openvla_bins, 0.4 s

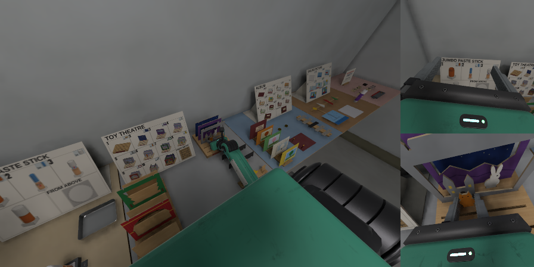R 72 47 903, -41 -13 90, 87 -34 35, 31. L -655 158 189, -39 -43 82, 92 -24 31, 110. Base. Head -30 46. Camera 729, 0 -70 -72

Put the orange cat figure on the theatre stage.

128 130 130 130 129 128 61 128 128 128 128 128 128 255 128 128 128 128 128
